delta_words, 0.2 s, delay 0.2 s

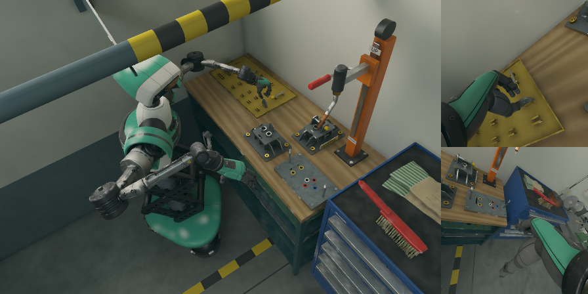R -76 939 631, 0 100 0, 100 0 -1, 96, tips 15 -12 123, 21 106 124, 4 106 125, -13 107 122, -28 104 102. L 77 1130 1304, 0 100 0, -86 0 -50, 16, tips 14 -31 125, 24 -62 125, 6 -62 125, -10 -40 66, -22 -39 60. Base. Camera 1217, -11 76 64, 99 15 0

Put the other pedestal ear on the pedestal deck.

L left 1 down 43 tipaway 0 close 5t501496500i500503500m500503500r500500500l500500500 B500500500
